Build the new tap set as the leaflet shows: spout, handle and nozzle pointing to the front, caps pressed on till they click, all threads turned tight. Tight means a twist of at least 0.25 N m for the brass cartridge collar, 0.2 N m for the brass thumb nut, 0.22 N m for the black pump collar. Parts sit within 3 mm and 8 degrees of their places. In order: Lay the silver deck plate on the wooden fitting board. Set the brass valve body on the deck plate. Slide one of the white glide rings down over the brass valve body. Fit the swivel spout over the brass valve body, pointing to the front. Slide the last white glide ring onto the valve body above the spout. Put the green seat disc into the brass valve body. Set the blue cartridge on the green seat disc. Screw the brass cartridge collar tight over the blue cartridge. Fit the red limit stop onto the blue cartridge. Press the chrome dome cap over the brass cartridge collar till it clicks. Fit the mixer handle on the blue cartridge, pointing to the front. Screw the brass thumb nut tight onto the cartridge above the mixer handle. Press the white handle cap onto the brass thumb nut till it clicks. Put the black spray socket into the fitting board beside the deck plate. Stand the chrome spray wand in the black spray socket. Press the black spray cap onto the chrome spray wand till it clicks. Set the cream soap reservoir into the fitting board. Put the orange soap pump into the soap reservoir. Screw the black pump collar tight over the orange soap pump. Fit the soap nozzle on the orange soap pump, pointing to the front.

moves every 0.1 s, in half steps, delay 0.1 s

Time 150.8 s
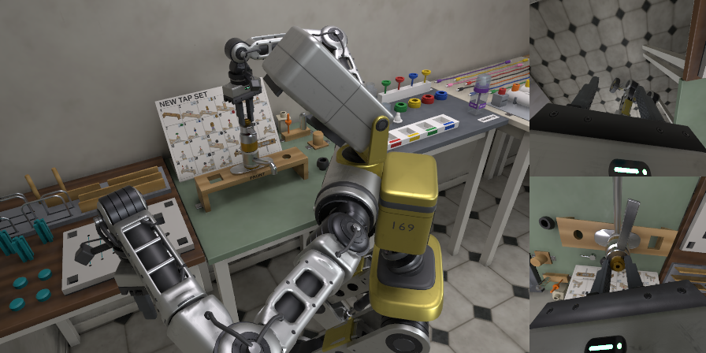C535 R474627507500600500420500440024e541580533 L437643358500600500503500600065e483614309

R498502501500622500500
R501502502500618500500e501504502
R501502502500600500500
R501502502500578500500
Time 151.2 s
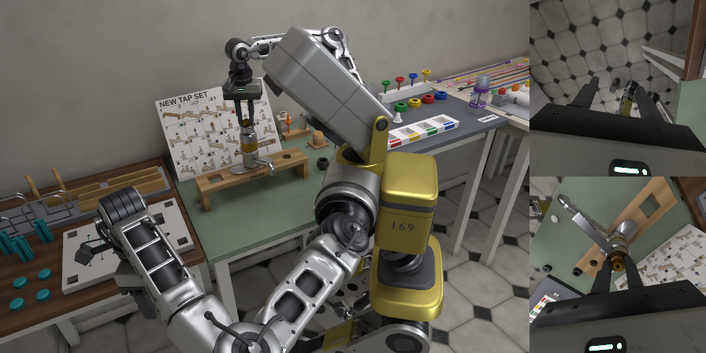C535 R474627507500600500403500523024e541579533 L437643358500600500503500600065e483614309

R500502500500546500500
hold
hold
hold
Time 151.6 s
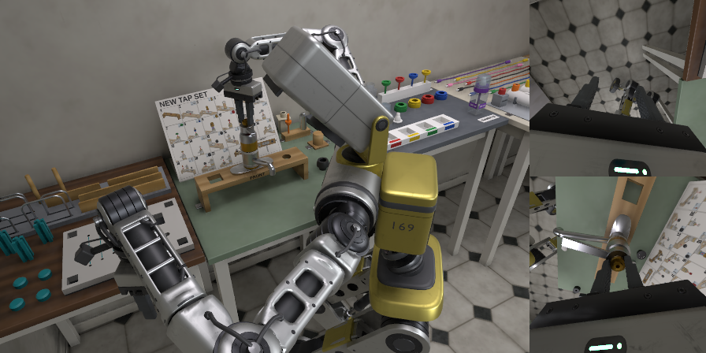C535 R474627507500600500418500557024e542579532 L437643358500600500503500600065e483614309

R501502502500472500510
R501502502500442500509
R500500500500414500500
R501498498500396500500
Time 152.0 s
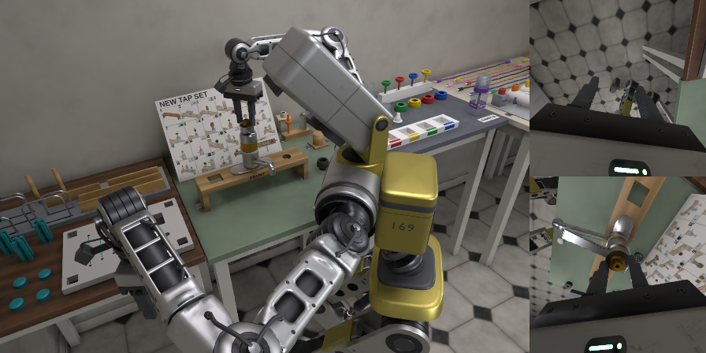C535 R474627507500600500408500540034e541580533 L437643358500600500503500600065e483614309

R500498500500390500500
R501500502500388500500e492516510
R500500500500388500500
R500500500500388500500
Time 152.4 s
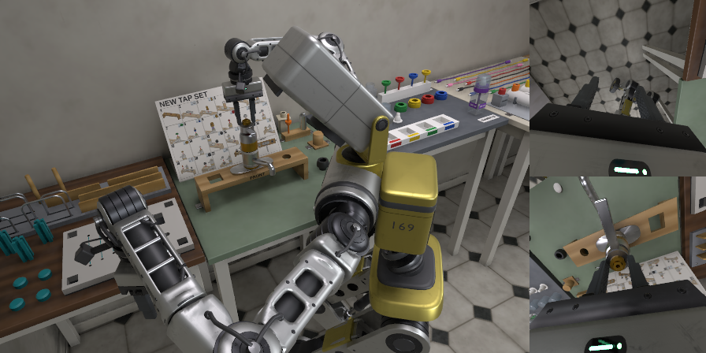C535 R474627507500600500407500463033e539584536 L437643358500600500503500600065e483614309

R500502500500388500500
R500500500500388500500e495514505
R500500500500388500500
R500500500500388500500
